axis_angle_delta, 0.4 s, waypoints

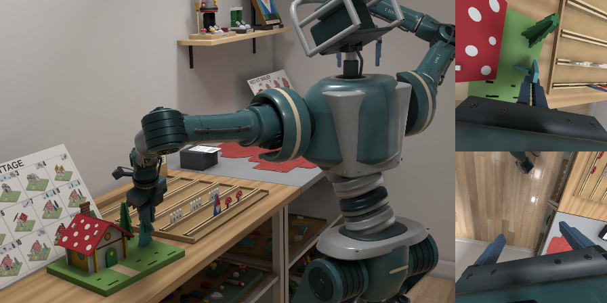R 361 -328 1257, 0 -1 -100, 58 82 0, 110. L 335 443 903, 34 -14 -93, 35 -90 27, 6. Base. Camera -1140 1046 1510, 83 -49 -26, -51 -86 -3

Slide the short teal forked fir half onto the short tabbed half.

right position: 0.0 0.0 0.0
left position: -0.2 0.5 0.0; rotation: 0.75 -0.05 -0.66 0.1; gripper: 0.0
base: 0.0 0.0 0.0
